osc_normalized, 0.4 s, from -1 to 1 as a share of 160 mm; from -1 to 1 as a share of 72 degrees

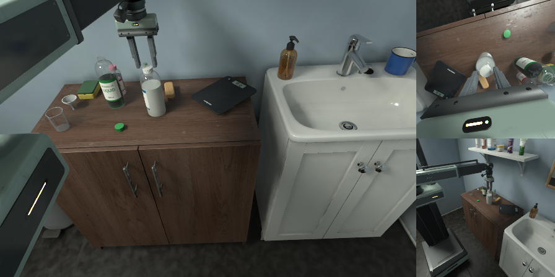R 190 700 199, 0 0 -100, -100 0 0, 42. Camera 389 -64 587, -1 72 -69, 100 -2 -4

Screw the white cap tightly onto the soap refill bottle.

[-0.001, 0.000, 0.001, 0.000, 0.000, 0.010, 0.24]
